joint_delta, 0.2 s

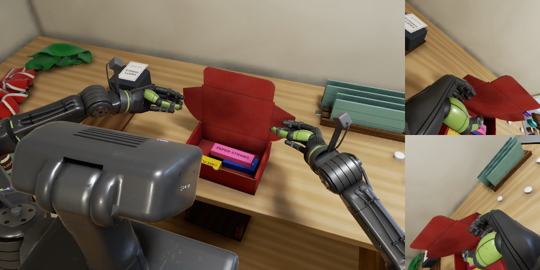R joints 45 58 -37 123 51 -49 127, 524 -142 1023, 36 91 -20, 83 -41 -37, 35, tips 15 22 124, 21 71 125, 4 72 125, -12 72 121, -28 74 109. L joints 71 65 -68 113 71 -33 111, 543 147 1017, 22 -94 -27, -89 -30 33, 42, tips 15 -18 124, 21 -76 126, 4 -75 125, -13 -76 121, -28 -78 110. Torso joints 339. Base. Camera -119 -171 1618, 66 25 -71, 33 -94 -2

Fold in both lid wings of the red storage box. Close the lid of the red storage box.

R500500499499500500499499t500500501m499500500r500499500l500501500 L485513510498516529520499t500500500i500501500m500499500r500501500l500500500 B500500500
